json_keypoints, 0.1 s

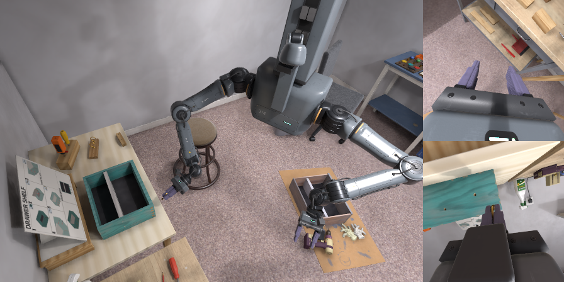R 569 -330 983, 90 -30 -33, 34 94 6, 7. L 451 362 1116, 63 13 -77, 21 -98 0, 60. Base. Camera 1099 240 2222, -59 -35 -72, -55 83 5
{"right": {"points": [461.7, -293.4, 1022.2, 564.5, -342.6, 982.2, 573.8, -316.8, 983.9]}, "left": {"points": [375.5, 345.9, 1208.4, 459.3, 322.6, 1116.4, 442.5, 401.2, 1116.3]}, "base": [0.0, 0.0, 0.000]}

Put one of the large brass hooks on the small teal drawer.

{"right": {"points": [457.6, -299.3, 1001.2, 564.1, -349.1, 975.1, 569.3, -330.6, 969.0]}, "left": {"points": [375.5, 346.1, 1208.3, 459.2, 322.7, 1116.3, 442.4, 401.3, 1116.2]}, "base": [0.1, -0.2, 0.000]}
